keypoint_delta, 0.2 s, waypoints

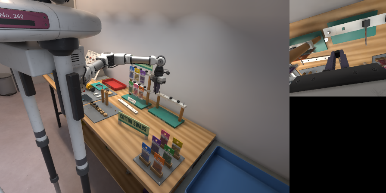R 128 427 961, -1 100 -2, 70 -1 -72, 15. Base. Camera 1404, 4 45 89, 100 -10 0

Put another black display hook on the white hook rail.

R548502513511500491491500512 B500500500
